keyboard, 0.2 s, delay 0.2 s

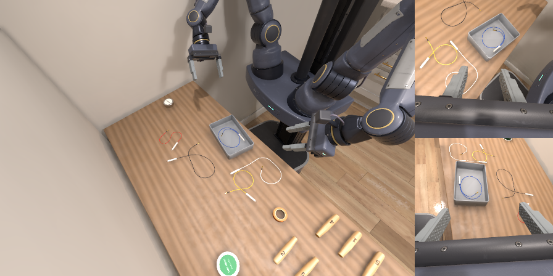R -39 502 643, 16 60 -79, -87 -30 -40, 110. L 207 496 316, -57 73 37, 33 -21 92, 50. Camera 701, -7 83 56, 100 8 0

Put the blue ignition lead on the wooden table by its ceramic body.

L> a19 f14 w11 k1 e8 l1 x16
